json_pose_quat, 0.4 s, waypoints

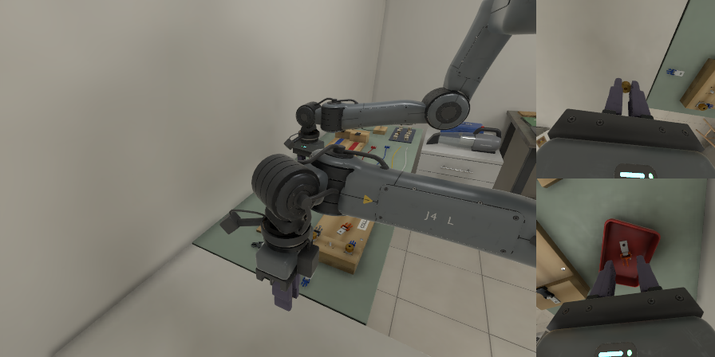R 472 -152 855, 0 0 -100, 99 -16 0, 39. L 280 358 903, 0 0 -100, 3 -100 0, 16. Base. Camera 139 614 1279, 48 -74 -47, -85 -53 -4
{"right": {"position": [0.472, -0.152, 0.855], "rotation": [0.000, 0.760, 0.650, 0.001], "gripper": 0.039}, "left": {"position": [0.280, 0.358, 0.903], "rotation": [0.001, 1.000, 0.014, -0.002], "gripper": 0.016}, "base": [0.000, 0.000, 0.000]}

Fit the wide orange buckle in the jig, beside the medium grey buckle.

{"right": {"position": [0.419, -0.103, 0.884], "rotation": [-0.003, 0.776, 0.631, 0.001], "gripper": 0.038}, "left": {"position": [0.280, 0.357, 0.903], "gripper": 0.000}}
